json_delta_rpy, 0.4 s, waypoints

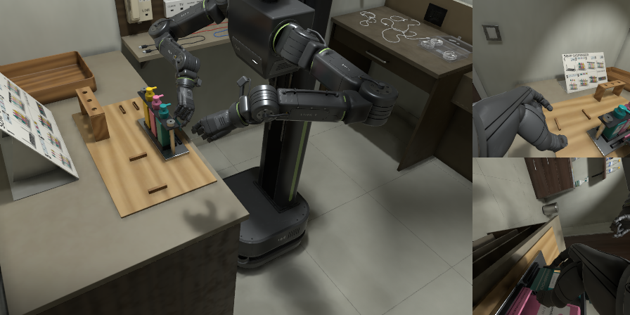R 400 14 885, 56 1 -83, -2 100 0, 26, tips 12 13 104, 13 65 105, 5 38 54, -8 35 49, -18 34 44. L 440 295 1058, 0 -66 -75, -100 0 0, 31, tips 13 -9 105, 13 -70 106, 5 -36 62, -8 -34 56, -17 -33 50. Base. Camera 818 1045 1698, -41 -63 -66, -86 51 4

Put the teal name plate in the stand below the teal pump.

{"right": {"position": {"x": 15.9, "y": 22.8, "z": -21.4}, "rotation": {"roll": 0.2, "pitch": -0.3, "yaw": 0.4}, "grip": 0.14, "thumb": {"thumb_x": 0.4, "thumb_y": 8.5, "thumb_z": -1.0}, "index": {"index_x": 0.6, "index_y": -7.6, "index_z": -0.8}, "middle": {"middle_x": 0.0, "middle_y": 0.0, "middle_z": -0.1}, "ring": {"ring_x": -0.1, "ring_y": -0.8, "ring_z": 0.7}, "little": {"little_x": 0.2, "little_y": 0.0, "little_z": 0.0}}, "left": {"position": {"x": 0.0, "y": -0.1, "z": 0.1}, "rotation": {"roll": 0.2, "pitch": -0.1, "yaw": -0.1}, "thumb": {"thumb_x": 0.2, "thumb_y": -0.2, "thumb_z": 0.0}, "index": {"index_x": 0.0, "index_y": -0.2, "index_z": 0.0}, "middle": {"middle_x": 0.0, "middle_y": -0.1, "middle_z": 0.0}, "ring": {"ring_x": -0.1, "ring_y": 0.0, "ring_z": 0.1}, "little": {"little_x": -0.7, "little_y": -0.1, "little_z": -0.7}}, "base": {"forward": 0.3, "left": 0.1, "turn_left": 0.0}}
